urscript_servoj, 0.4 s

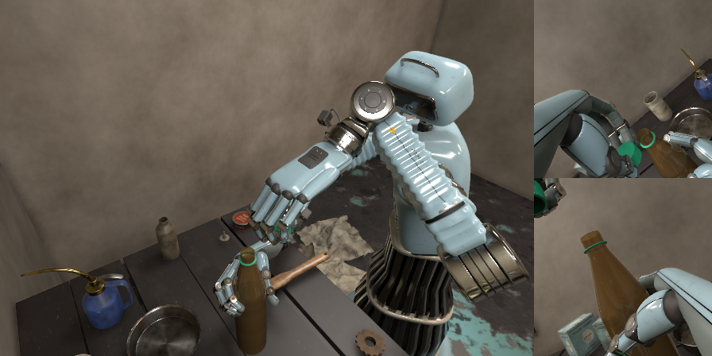R joints 92 -13 -62 55 -137 8 -94, 435 516 162, -54 77 -33, 74 63 24, 60, tips 16 53 129, 25 129 128, 7 129 127, -12 130 123, -27 128 106. L joints -48 101 108 111 74 -110 58, 400 479 337, -2 2 -100, -68 -73 0, 27, tips 16 -67 127, 25 -110 128, 6 -110 127, -11 -105 122, -28 -107 106. Torso joints 238. Camera 322 907 730, 20 -80 -56, -97 -24 1
servoj([1.6054, -0.2253, -1.0737, 0.9614, -2.3842, 0.1325, -1.6373]) # right
rq_move(114) # right
set_thumb([0.016, 0.053, 0.129]) # right
set_index([0.025, 0.129, 0.128]) # right
set_middle([0.007, 0.129, 0.127]) # right
set_ring([-0.012, 0.130, 0.123]) # right
set_little([-0.027, 0.128, 0.106]) # right
servoj([-0.8410, 1.7667, 1.8840, 1.9436, 1.2880, -1.9221, 1.0136]) # left
rq_move(191) # left
set_thumb([0.016, -0.067, 0.127]) # left
set_index([0.025, -0.110, 0.128]) # left
set_middle([0.006, -0.110, 0.127]) # left
set_ring([-0.011, -0.105, 0.122]) # left
set_little([-0.028, -0.107, 0.106]) # left
set_torso([0.238])

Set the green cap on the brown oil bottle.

servoj([1.6113, -0.2227, -1.0814, 0.9587, -2.3746, 0.1264, -1.6354]) # right
rq_move(150) # right
set_thumb([0.016, 0.061, 0.129]) # right
set_index([0.024, 0.120, 0.128]) # right
set_middle([0.006, 0.125, 0.127]) # right
set_ring([-0.012, 0.127, 0.123]) # right
servoj([-0.6683, 1.9942, 1.6263, 1.6937, 1.1207, -2.0131, 1.1231]) # left
rq_move(197) # left
set_thumb([0.016, -0.068, 0.126]) # left
set_index([0.025, -0.108, 0.127]) # left
set_middle([0.006, -0.110, 0.128]) # left
set_ring([-0.011, -0.104, 0.122]) # left
